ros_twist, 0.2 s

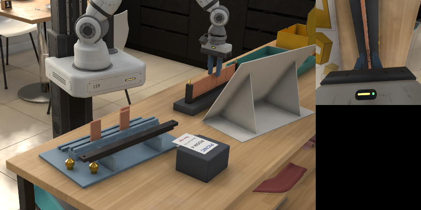R 409 351 111, 0 -1 -100, -96 -29 0, 24. Base. Camera 1706 -864 732, -74 54 -40, 58 82 4

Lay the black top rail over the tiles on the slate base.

twist: {linear: {x: 0.024, y: -0.059, z: 0.151}, angular: {x: 0.00, y: 0.00, z: 0.00}}
gripper: {position: 0.046}
cmd_vel: {linear: {x: 0.000, y: 0.000}, angular: {z: 0.00}}
